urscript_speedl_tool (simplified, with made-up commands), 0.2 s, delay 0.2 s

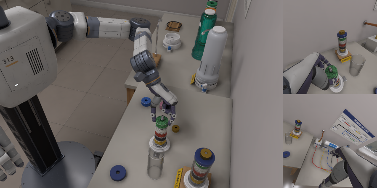R -275 384 254, 0 100 0, 81 0 -58, 96, tips 15 -12 123, 21 106 124, 4 106 125, -13 107 122, -28 104 102. L 81 648 551, -12 91 -39, -95 0 30, 25, tips 15 -19 124, 15 -74 125, 7 -45 63, -10 -43 56, -22 -41 51. Base. Camera 800, 0 68 73, 100 -1 0

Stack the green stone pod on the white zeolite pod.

right: speedl(in_tool([0.000, 0.000, 0.000, 0.00, 0.00, 0.00]), a=5)
right: rq_move(0)
right: set_thumb([0.000, 0.000, 0.000])
right: set_index([0.000, 0.000, 0.000])
right: set_middle([0.000, 0.000, 0.000])
right: set_ring([0.000, 0.000, 0.000])
right: set_little([0.000, 0.000, 0.000])
left: speedl(in_tool([0.001, -0.001, -0.004, 0.00, 0.00, 0.00]), a=5)
left: rq_move(228)
left: set_thumb([0.002, 0.015, 0.004])
left: set_index([0.000, -0.017, 0.004])
left: set_middle([0.000, 0.000, 0.000])
left: set_ring([0.000, 0.000, 0.000])
left: set_little([0.000, 0.000, 0.000])
set_base([0.000, 0.000, 0.00])
